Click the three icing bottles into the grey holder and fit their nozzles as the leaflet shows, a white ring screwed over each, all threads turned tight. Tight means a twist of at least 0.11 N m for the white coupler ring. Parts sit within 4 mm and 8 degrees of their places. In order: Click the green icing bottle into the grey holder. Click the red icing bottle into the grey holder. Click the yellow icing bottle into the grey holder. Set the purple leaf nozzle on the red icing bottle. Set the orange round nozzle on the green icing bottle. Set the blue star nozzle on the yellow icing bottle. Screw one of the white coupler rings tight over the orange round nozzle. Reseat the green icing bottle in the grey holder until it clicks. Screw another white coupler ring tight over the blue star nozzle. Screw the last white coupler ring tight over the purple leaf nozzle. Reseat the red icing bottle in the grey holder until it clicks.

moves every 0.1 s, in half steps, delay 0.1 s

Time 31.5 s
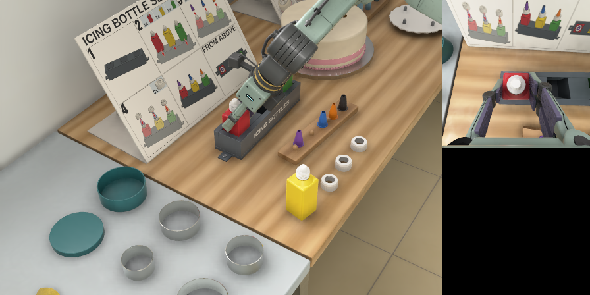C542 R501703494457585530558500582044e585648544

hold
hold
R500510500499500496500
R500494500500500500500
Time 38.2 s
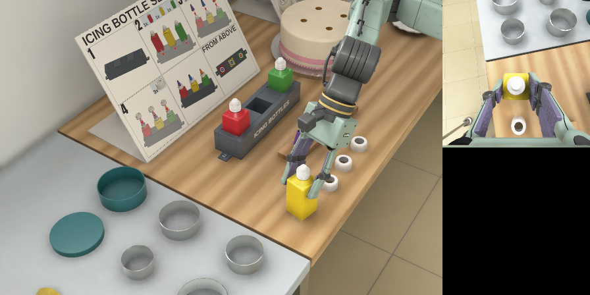C542 R531704445463587467434500575043e587666548

R499440502
R496418509500502500500
R492406527502504500500
R490410542501510498500e517450508
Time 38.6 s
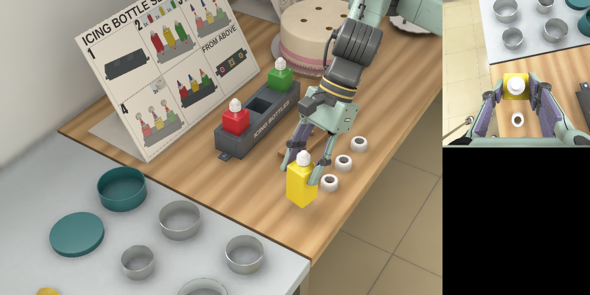C542 R531691446463587467434501575043e587658547

R485430555502526493500e521448511
R483452562504544491500e520446507
R481474573505554488500e522452507
R479484580506556490500e525458510
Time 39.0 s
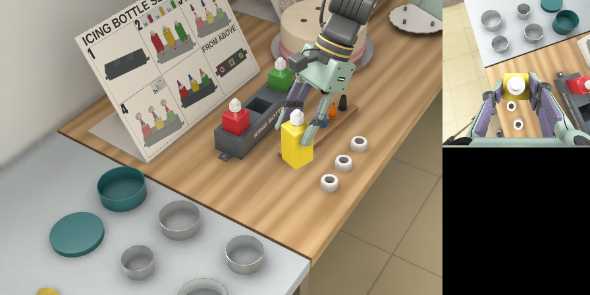C542 R528679456462589475448502586043e590650549

R477492588504556493500e528468511
R476496593505556497500e530470513
R475498597504556499500
R477500595504556501500
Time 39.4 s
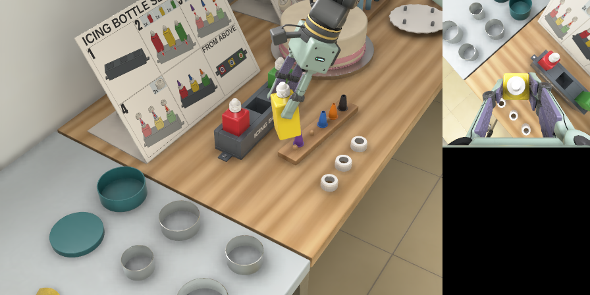C542 R523677476461592496491501600043e597642552

R474502602505556505500
R474502602506554507500e528482511
R476508599504554509500e525486510
R477516588503554512500e518490508
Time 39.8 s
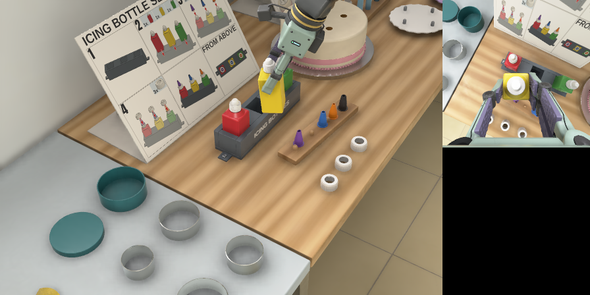C542 R519677495460591512526498597043e601640554

R483530570503546512500
R487536553502534510500
R493538531503520505500
R497532513
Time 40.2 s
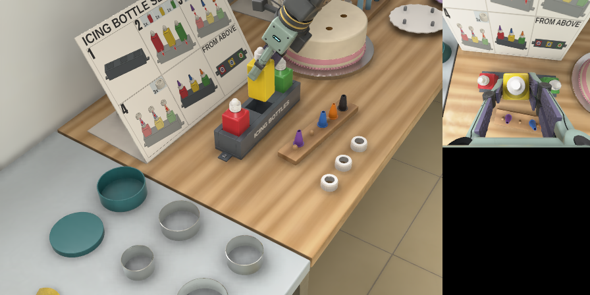C542 R515683510460587527556500583043e604640556

R499518502
hold
hold
R501498498
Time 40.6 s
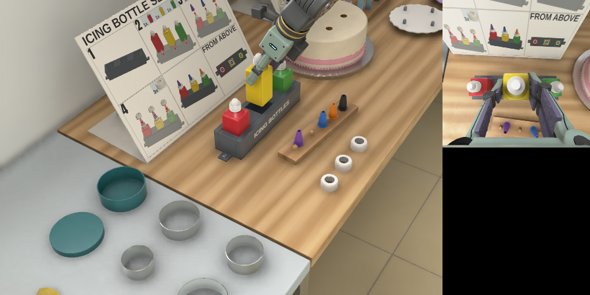C542 R514687512460587529558499581043e604642556

hold
hold
hold
R500508500
R500516498
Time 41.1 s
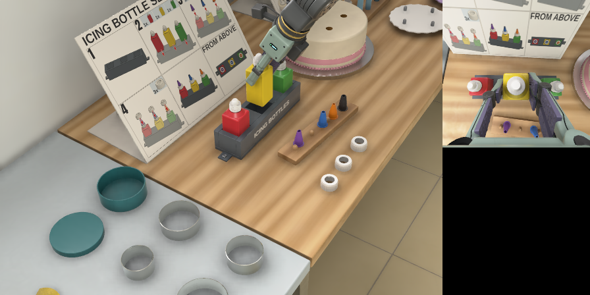C542 R514687512460587529558499581043e604642556

R500524498
R500528498
R500536500e501512504
R500542502e501516506
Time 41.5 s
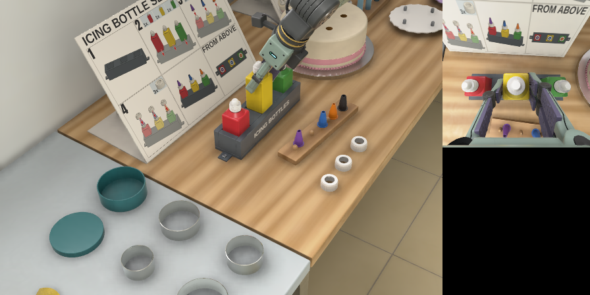C542 R514693512460587529558499581043e603644556

R502542500e501518506
R502540500e499518504
R500536500
R500528500
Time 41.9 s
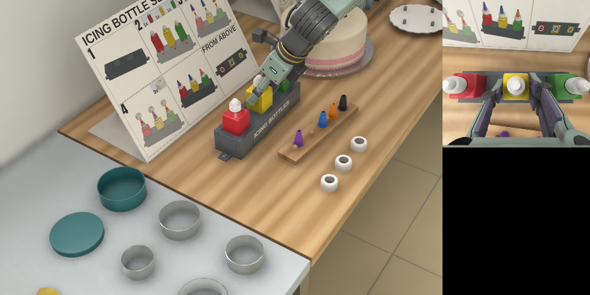C542 R514702512460587529558500581043e603648557

R502524500
R502528500
hold
R502528500497500497500
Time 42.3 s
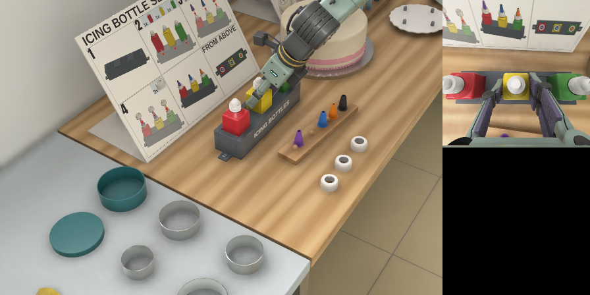C542 R514703512458586530558500581044e603649557

hold
hold
R500508500499500496500
R500492500500500498500
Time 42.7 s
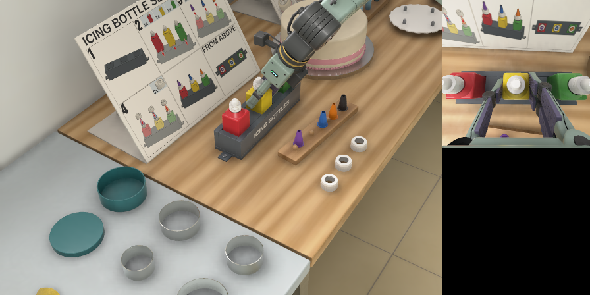C542 R514703512457585530558500581043e603649558

R500490500500500500500
hold
R500488500
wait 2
R500494500
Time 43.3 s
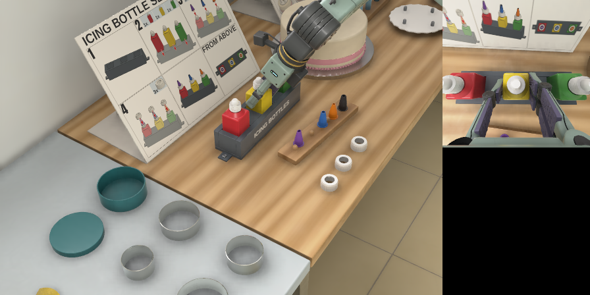C542 R514703512458586530558500581043e604649558

R500496500
R500498500
R500498500500500500517
hold
hold
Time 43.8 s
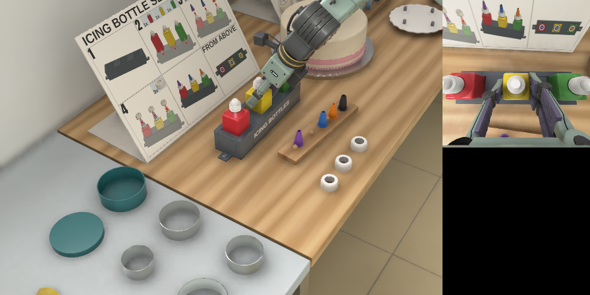C542 R514702512458586530558500581044e603649558

hold
hold
hold
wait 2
R505490497
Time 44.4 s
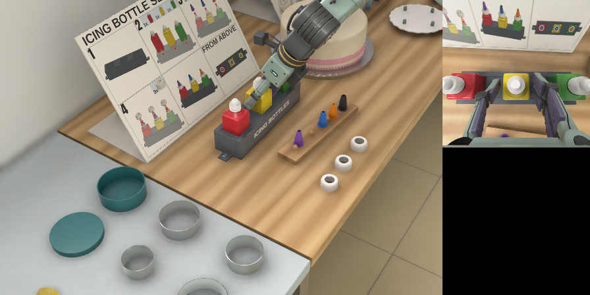C542 R514702512458586530558500581061e603649558

R514478490
R530458480e510470498
R543444475502498500473
R548452471501486496500
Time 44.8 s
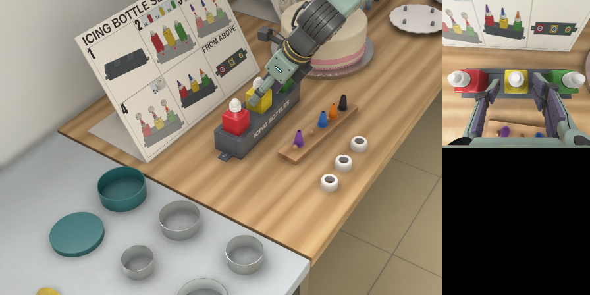C542 R518696509458585530558500581061e606644557

R547470474498474492500
R540488477498460490500
R534496481497450488500
R532504481498446490500
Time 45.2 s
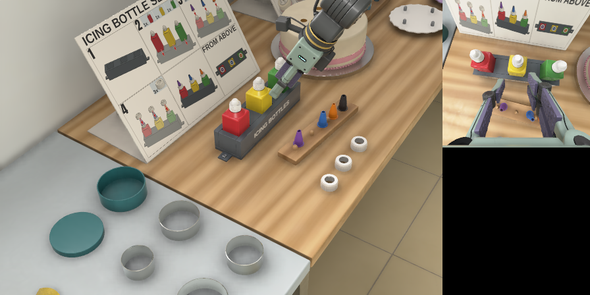C542 R526690504457587522544499590039e611644560

R532508481496446493500e543532524
R538516478497446497500e547534523
R544522476498446499500
R542524477496448501500
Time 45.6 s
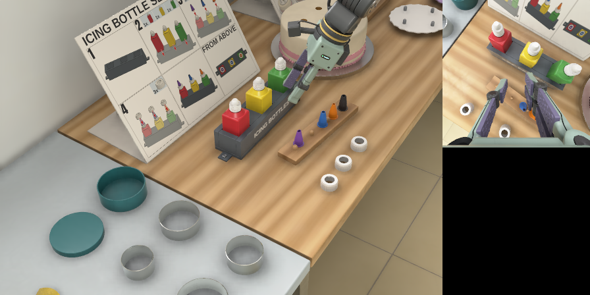C542 R534692500456590504506499600034e620650565

R536524478497448503500
R527522483497450505500
R517520485498454507500
R510518489497470505500
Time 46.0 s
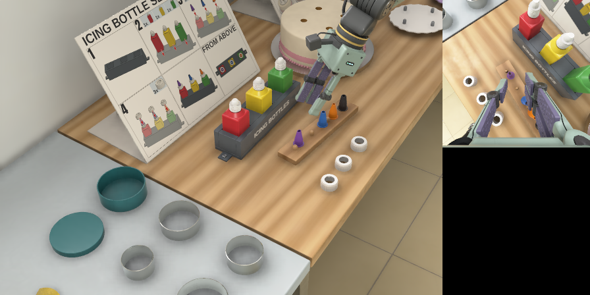C542 R541697495456589486469500595034e629662569

R504516491499484502500
R501510496
hold
hold
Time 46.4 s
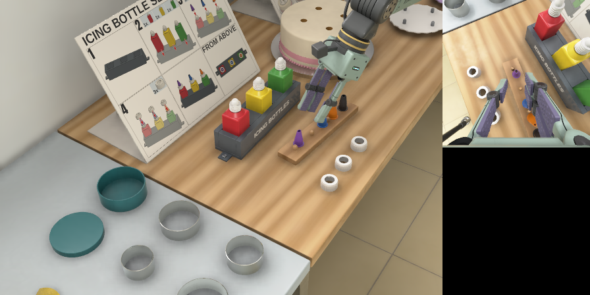C542 R542700493456587478455500589034e631668569

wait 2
R496508499
R491516496e496500501
R483530492
R479540489
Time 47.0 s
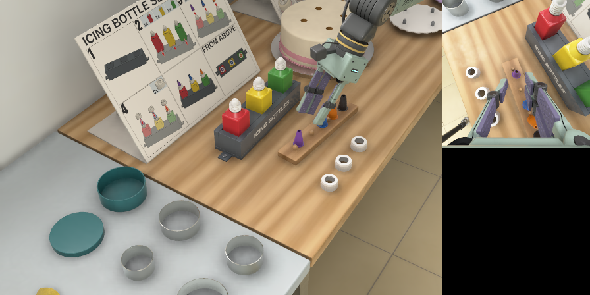C542 R542702493457587478455500590034e631668569

R476546488
R479542489
R484530494
R491520496
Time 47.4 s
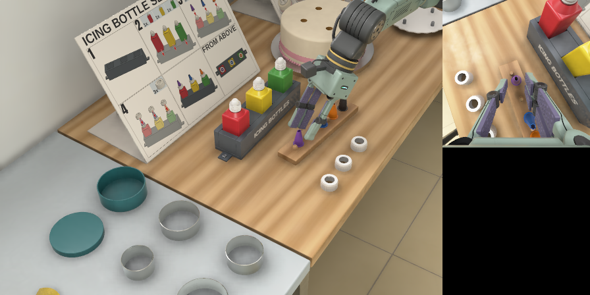C542 R537711491457587478455500589034e625673568

R495512497
hold
hold
R500498500500500500479
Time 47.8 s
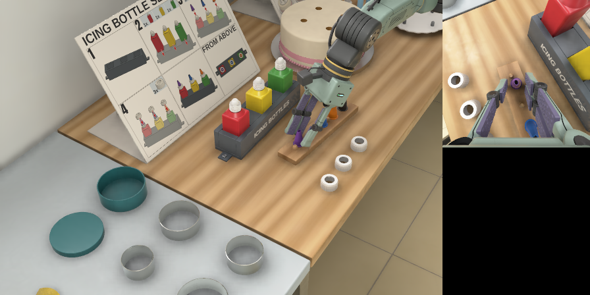C542 R536713490457587478455500590034e625674568

hold
hold
hold
hold
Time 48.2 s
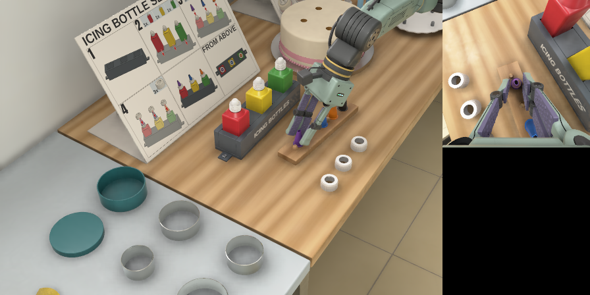C542 R536713490457587478455500590021e625673568

hold
hold
R500500500500500500496
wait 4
R500488500
R500476498500502500500
R493462489501512498500
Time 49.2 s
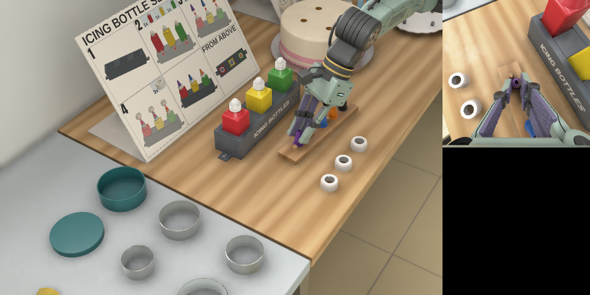C542 R536712490457587478455500590016e625673568

R482454478500522494500
R469452460501536489500e414434470
R458454449501546487500e393420451
R454458450501552487500
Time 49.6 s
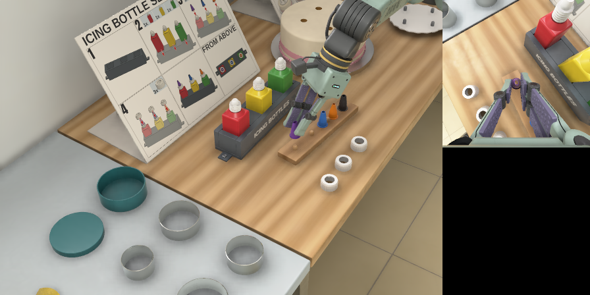C542 R532703486457589485469502595016e614664564

R457462459502552491500
R458464472503554495500
R456464480503554497500
R455464493504554499500
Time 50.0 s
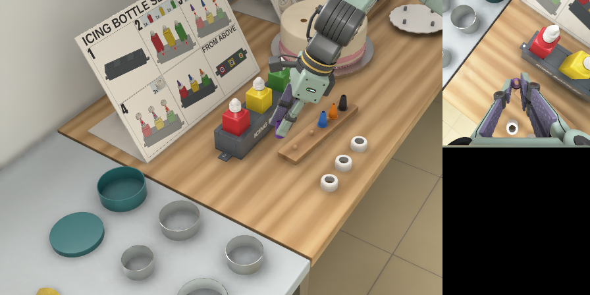C542 R523695477462592502507501600016e594650552

R456464505504554501500e458452447
R457464519505554503500e470456454
R458464529505552505500e477462460
R455462542506552509500
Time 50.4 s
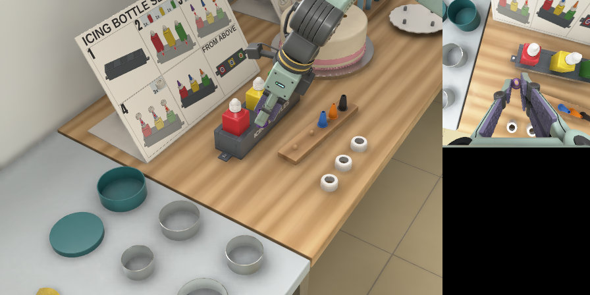C542 R514688478466592519544498590016e585641541

R456464553507550511500
R460472552507546511500
R466482544507542511500
R478494528506528509500
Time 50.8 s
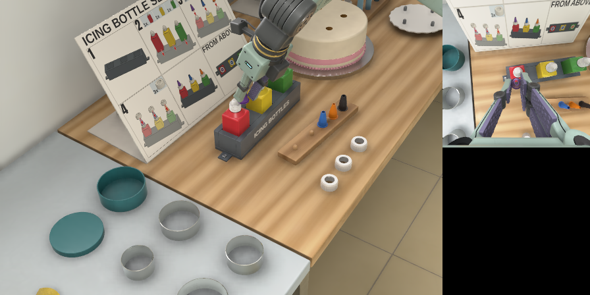C542 R505681488470589534574499568016e582636535

R489504515503516505500
hold
R499504502
hold
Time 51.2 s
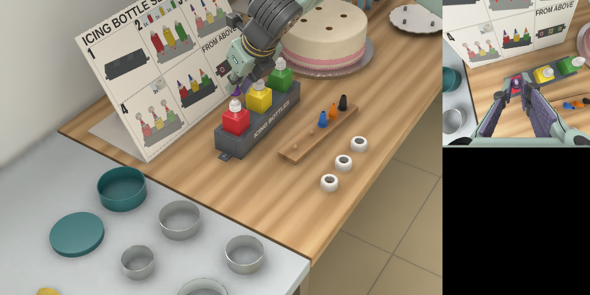C542 R502680492472587540583500557016e580635533

hold
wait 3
R500506500e500496498
R498514500
R499520502
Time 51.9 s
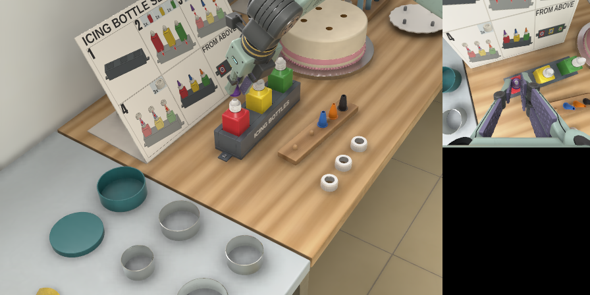C542 R502681492472587540582500557016e580635533

R500524500
R500522500
R500516500
R500510500
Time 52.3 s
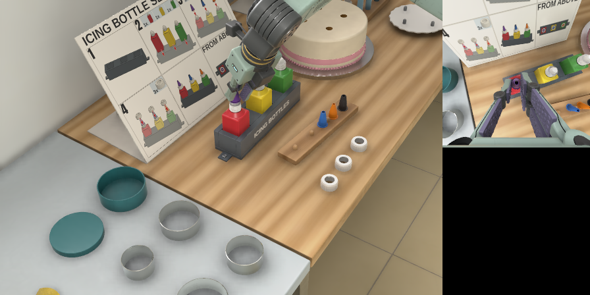C542 R501685492472587540582500557016e580637534

R500508500
hold
hold
hold
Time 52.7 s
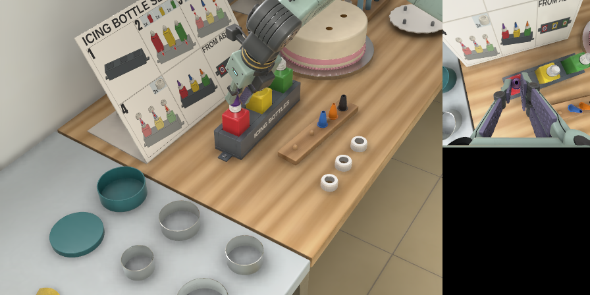C542 R501687492472587540582500557016e580638534

R500502500500500500518
hold
hold
hold
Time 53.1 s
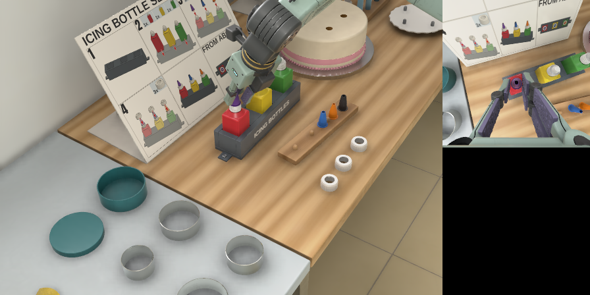C542 R501687492472587540582500557026e580638534

hold
hold
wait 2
R501486498
R505472495
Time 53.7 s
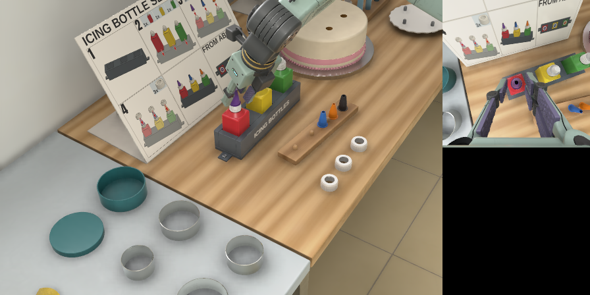C542 R502687492472587540582500557034e580638534

R515448492e509470494
R523430494498504500492e516462496
R538436503487518507500e529472517
R551458512475534515500e541490539
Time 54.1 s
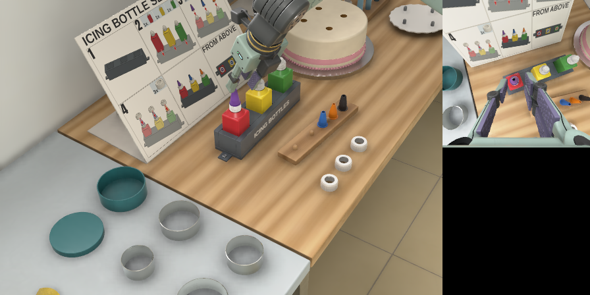C542 R505676491472587540584502555030e581633533

R562482523466546519500
R568494530463552518500
R571500534461554516500
R571502534462554514500e571526567
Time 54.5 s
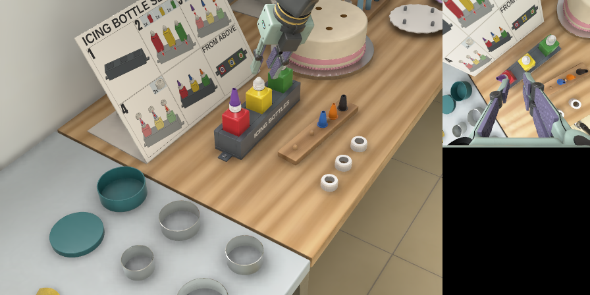C542 R520672496471592526595525518026e595635547

R573502535462556512500e576528563
R573502535461554510500e579532558
R575502535461556508500e582538555
R573502535462554506500e582538547
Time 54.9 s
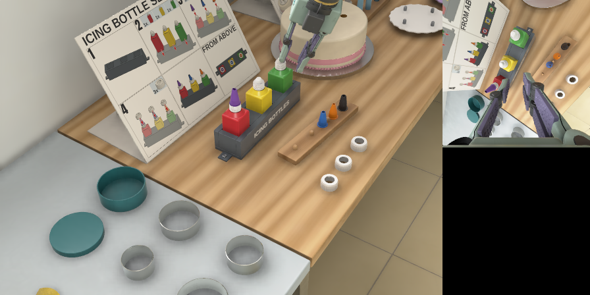C542 R533672502470594514592533479026e607640557

R572502533462556504500e585540542
R572502533461554502500e588542535
R572502533460556498500e591544532
R570504532460554498500e591544524
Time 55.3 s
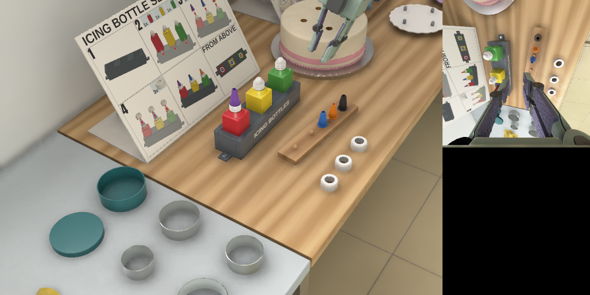C542 R548672509469595500574524437026e625648566

R563512529462554495500e587546519
R552526524465548492500e578550513
R537558517476532494500e564560508
R521588511e547566505
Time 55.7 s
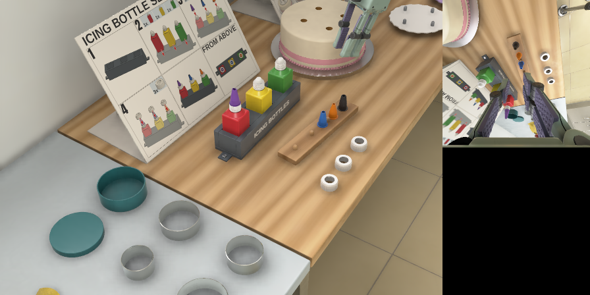C542 R561678515469594485545501411026e646661570

R507598504
R500588500
R500564498
R498540499
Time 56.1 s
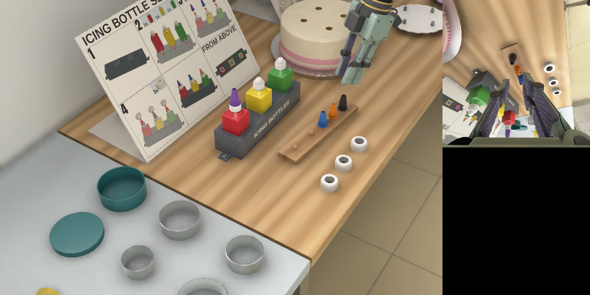C542 R562695516470594485545500411026e650671570

R500520500
R500506500
hold
hold
hold
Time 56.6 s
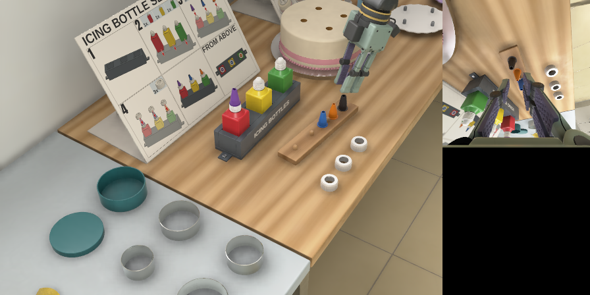C542 R562698515469594485545500411026e651675570

R498502500500494500500
R496508499500488500500
R490524494500482500500
R485538489500480500500e489520499
R482548488500486500500
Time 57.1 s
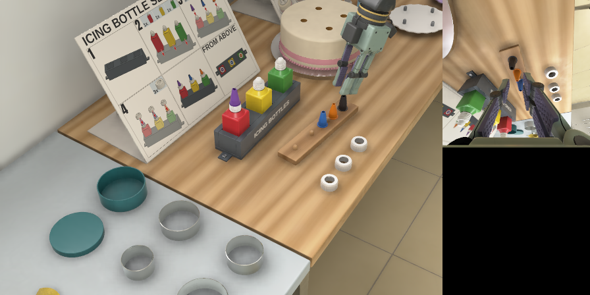C542 R560702515471594482553500415026e649678570

R485550489
R487544491
R492532492
R495516495
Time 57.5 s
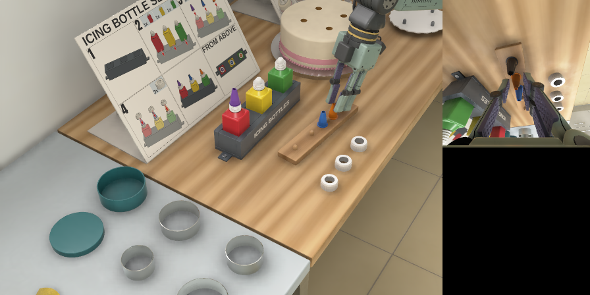C542 R557710513472594481557500418026e648682569

hold
R500500500
R502500500500500500486
hold
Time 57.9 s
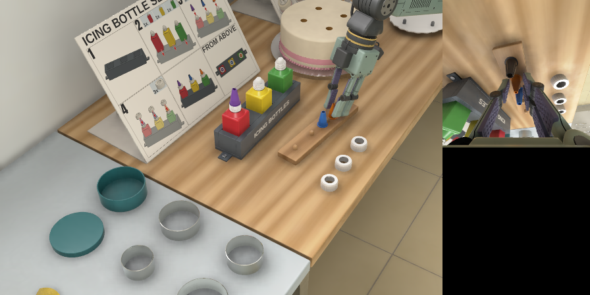C542 R557712512472594481557500418026e647683569

R500500500
hold
hold
hold
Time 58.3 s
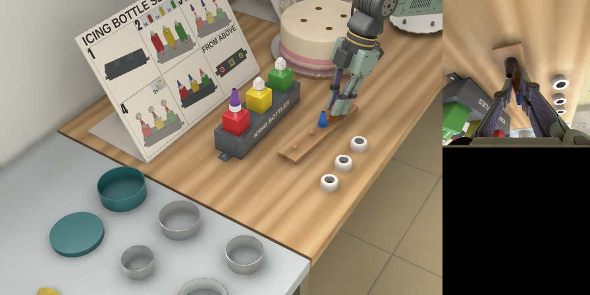C542 R557712512472594481557500418015e647683569

R500488500
R500474500
R500450500
R498428500e487452507
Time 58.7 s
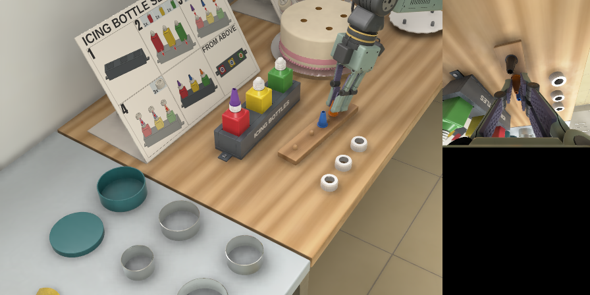C542 R557709512472594481557500418015e647682569

R497410503
R491400506
R479400514500502500500
R464412522500508500500
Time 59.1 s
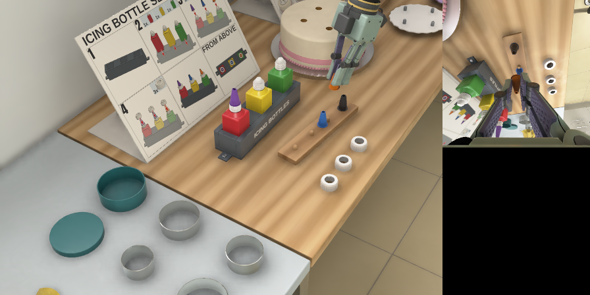C542 R556690513472594481556500417015e643671570

R450436529500526498500e466438494
R438458539501544498500e467438492
R426480548502548500500e465452490
R416494552500546500500e458470490
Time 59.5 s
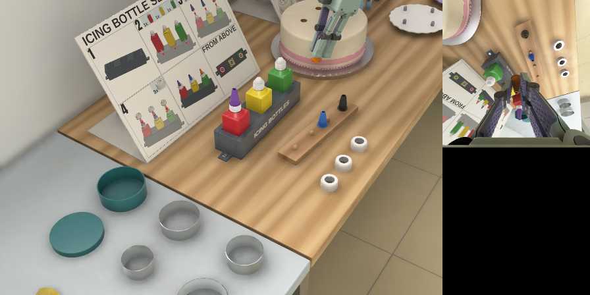C542 R545677520470595488538500407015e635658569

R420508551500544502500e463482491
R434512542501540504500e469488491
R459514527501530504500e484494496
R479514514500518502500e491500498
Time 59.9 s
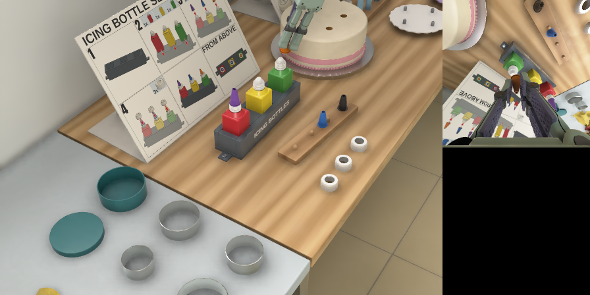C542 R529679530467594497507500400015e626653567

R491510506500508502500
R499504502
hold
hold
